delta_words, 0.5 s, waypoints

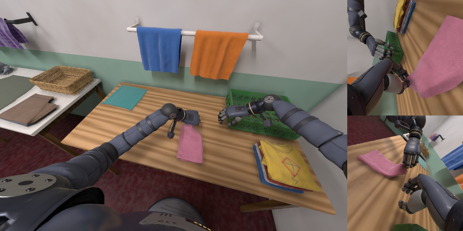R 293 515 404, -12 99 10, -96 -14 22, 28, tips 15 26 124, 21 68 125, 4 68 125, -13 68 122, -28 70 109. L 105 533 420, 12 84 52, -98 3 19, 4, tips 16 -40 123, 21 -59 125, 4 -58 125, -13 -54 122, -28 -56 109. Base. Head 14 48. Camera 628, 0 74 67, 100 0 0

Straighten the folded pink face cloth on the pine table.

R left 1 close 1t500500500i500499500m500500500r500499500l500499500 L left 9 up 13 near 58 tipaway 19 tipright 3 close 4t501487495i500509497m500503499r500500500l501501500 B500500500 E499500
